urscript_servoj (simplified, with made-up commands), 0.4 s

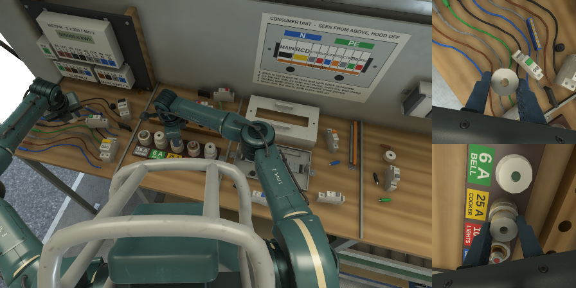R joints 83 -2 -94 52 -94 83 142, 551 28 74, 0 -1 -100, 100 3 0, 34. L joints 98 43 -107 64 86 -68 46, 643 372 154, 32 13 -94, 38 -92 0, 35. Torso joints 381. Base. Camera -1 -48 943, 50 -6 -86, -14 -99 -1
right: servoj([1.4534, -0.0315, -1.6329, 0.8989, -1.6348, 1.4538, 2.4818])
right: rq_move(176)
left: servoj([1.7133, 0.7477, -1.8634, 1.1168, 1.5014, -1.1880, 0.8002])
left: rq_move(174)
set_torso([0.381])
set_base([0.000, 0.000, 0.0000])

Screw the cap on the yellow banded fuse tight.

right: servoj([1.4489, -0.0273, -1.6264, 0.9074, -1.6430, 1.4511, 2.9231])
right: rq_move(141)
left: rq_move(255)
